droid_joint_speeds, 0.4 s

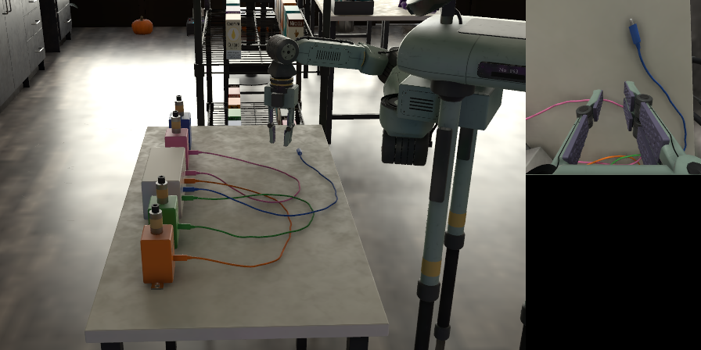R joints 75 103 -68 121 114 -100 -48, 594 -65 79, 0 3 -100, -98 -17 -1, 30. Torso joints 582. Base. Camera -204 1655 793, 41 -82 -40, -90 -44 0

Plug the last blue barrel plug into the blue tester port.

[0.43, 0.01, -0.07, -0.06, -0.03, 0.02, -1.16, 0.75, 0.002, 0.000, 0.000, 0.000]
